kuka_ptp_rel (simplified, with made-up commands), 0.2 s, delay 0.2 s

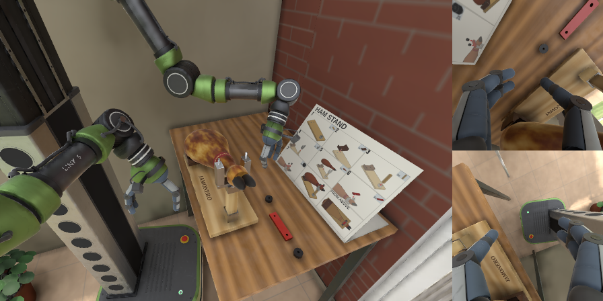R joints -76 -43 131 -39 -90 -105, 169 -157 164, -5 -19 -98, -100 4 4, 98, tips 0 -58 145, 12 57 147, -12 57 147. L joints -15 22 71 38 -107 73, 533 27 152, 0 -1 -100, -63 -77 1, 42, tips 0 30 146, 12 -29 147, -12 -29 147. Torso joints 750. Base. Camera 334 -548 646, 6 79 -61, 100 -8 0

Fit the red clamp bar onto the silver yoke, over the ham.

R: GRIP(98.0)
L: GRIP(42.1)
SET_base({forward 9.3, left 7.7, turn_left -6.85})
